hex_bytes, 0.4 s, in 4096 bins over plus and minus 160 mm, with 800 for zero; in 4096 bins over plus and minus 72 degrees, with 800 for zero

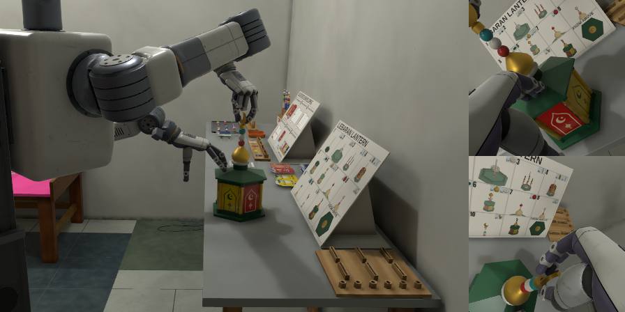R 38 241 1297, 1 100 2, 82 0 -57, 11, tips 7 32 124, 23 55 124, 8 62 126, -10 42 56, -22 41 52. L -71 408 1271, 30 95 2, -95 30 -6, 96, tips 15 12 123, 21 -106 124, 4 -106 126, -13 -107 122, -28 -104 102. Base. Camera 528, 1 27 96, 100 -4 0

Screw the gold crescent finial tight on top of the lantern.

80180E8028048018D9FFF7CC7FB80280080080080B80C80D7F380580980080080080080080080080080014B800800800800800800800800800800800800800800800800800800
